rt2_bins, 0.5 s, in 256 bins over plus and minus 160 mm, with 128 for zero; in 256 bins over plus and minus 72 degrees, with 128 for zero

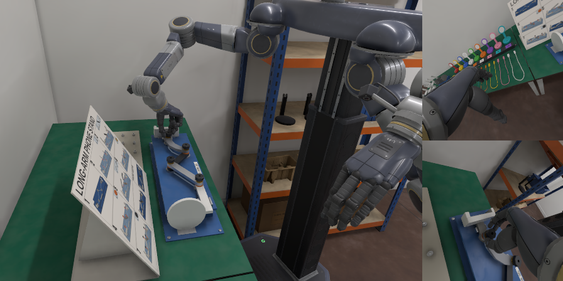R 385 -324 98, 0 0 -100, -91 -42 0, 25, tips 16 27 124, 24 67 125, 6 67 125, -10 40 66, -21 39 60. L 337 398 279, 0 0 -100, -100 0 0, 96, tips 15 12 123, 21 -106 124, 4 -106 125, -13 -107 122, -28 -104 102. Base. Camera 781 628 613, -47 -75 -47, -87 50 6

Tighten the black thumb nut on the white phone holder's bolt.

0 128 128 127 128 128 130 194 127 125 128 128 121 128 128 129 128 128 128 128 128 128 128 128 128 128 128 128 128 0 128 128 128 128 128 128 128 128 128 128 128 128 128 128 128 128 128 128
